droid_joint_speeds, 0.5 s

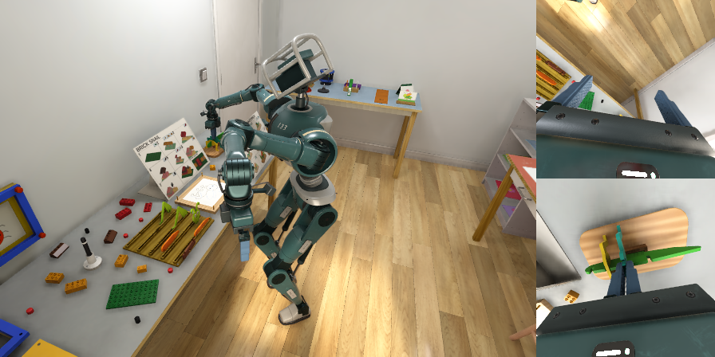R joints 91 90 -112 70 -83 70 17, 322 -663 88, 0 -1 -100, -62 -78 1, 5. L joints 113 1 85 80 68 98 97, 390 546 363, 0 0 -100, 0 100 0, 110. Torso joints 395. Base. Camera 491 1118 932, -24 -80 -55, -96 27 3

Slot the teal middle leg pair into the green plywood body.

[0.02, 0.01, 0.02, 0.01, 0.00, 0.03, -0.01, 0.87, 0.00, 0.00, 0.00, 0.00, 0.00, 0.00, 0.00, 0.00, 0.001, 0.000, 0.000, 0.000]
